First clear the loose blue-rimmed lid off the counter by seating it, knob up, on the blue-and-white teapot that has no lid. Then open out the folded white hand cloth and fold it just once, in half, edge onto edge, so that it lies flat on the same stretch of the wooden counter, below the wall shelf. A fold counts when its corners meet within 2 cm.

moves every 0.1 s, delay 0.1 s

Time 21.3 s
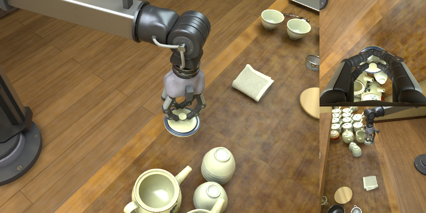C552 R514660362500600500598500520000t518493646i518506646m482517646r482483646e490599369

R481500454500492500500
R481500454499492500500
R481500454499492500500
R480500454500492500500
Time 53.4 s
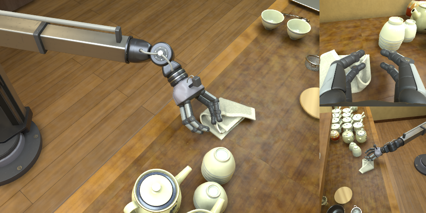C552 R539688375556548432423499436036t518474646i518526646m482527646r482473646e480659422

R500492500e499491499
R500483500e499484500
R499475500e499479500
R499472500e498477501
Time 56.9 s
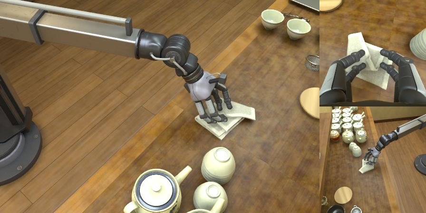C552 R549689387559576473458500409030t518477646i518523646m482523646r482476646e489643410

R501500502t500504500i500495500m500495500r500504500
R501500502t500504500i500495500r500504500
Rt500504500i500495500m500495500r500504500
R501500501t500504500i500495500m500495500r500504500
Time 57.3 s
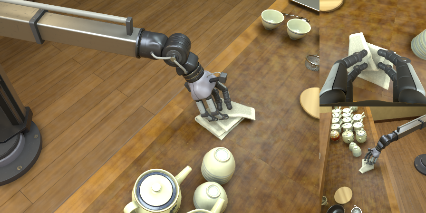C552 R550689388559576473458500409020t518482646i518518646m482519646r482480646e490643411

R501500501t500504500i500495500m500495500r500504500
R501500502t500504500i500495500m500495500r500505500
R501500502t500504500i500495500m500495500r500505500
Rt500504500i500495500m500495500r500505500
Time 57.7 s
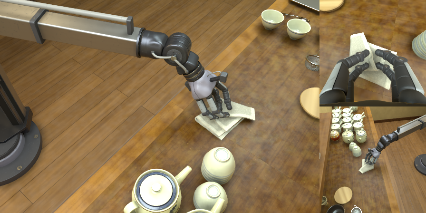C552 R550689388559576473458500409009t518487646i518512647m482513647r482484647e490643411

R501500501t500504500i500495500m500495500r500505500
Rt500504500i500495500m500495500r500505500
Rt500504500i500495500m500495500r500505500
Rt500504500i500495500m500495500r500506500
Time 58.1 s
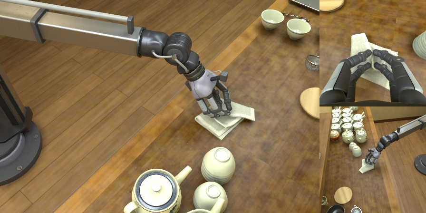C552 R551689389559576473458500409000t518492646i518507647m482508647r482488647e490643412

Rt500504501i500495500m500494500r500506500
Rt500505500i500494499m500493499r500507499
Rt500506500i500494499m500492499r500509499
Rt500504498i500494497m500493497r500507497
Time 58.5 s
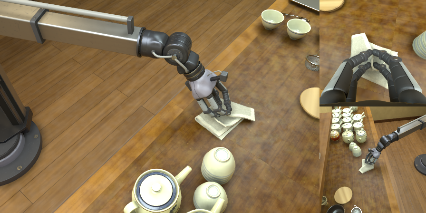C552 R550689389559576473458500409000t518494648i518506649m482508649r482489649e490643412

Rt500512494i500483491m500482491r500519491
Rt500521488i500469481m500468481r500532481
Rt500530481i500459470m500457469r500543470
Rt500530481i500458469m500457468r500544469
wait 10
R500495503499500497500
R501489507497500493500
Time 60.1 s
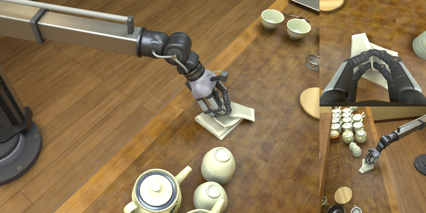C552 R551689389560575472458500409000t518496647i518505648m482506648r482490648e489643412

R503482512495500489500
R507478516493500487500
R511477521493500487500
R515479526494500489500
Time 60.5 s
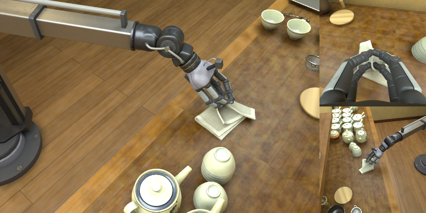C552 R553680395572561467458500409000t518496647i518505648m482506648r482490648e485643421

R518487529497501493500
R520496530
R522507528502503504500
R521516525505504509500
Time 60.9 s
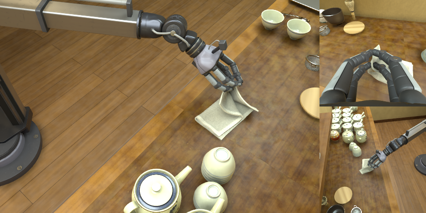C552 R562678408573557464456500410000t518496647i518505648m482506648r482490648e492643434

R520521522506504512500
R517522518507504513500
R514519515507503511500
R510513510505502508500
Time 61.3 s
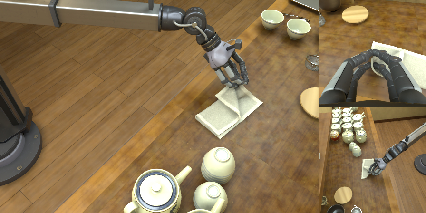C552 R569687416561572466451500413000t518496647i518505648m482506648r482490648e507643440

R504507504503501505500
hold
R500500500
R500499500500500500500
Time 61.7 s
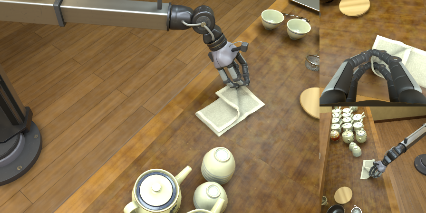C552 R570689417557575467450500413000t518496647i518505648m482506648r482490648e510643440

hold
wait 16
R501500501t500525484i500463474m500462473r500539474
R502499501499500499500t500507493i500484489m500483488r500520488
R503499503t500486499i500511498m500509497r500494497
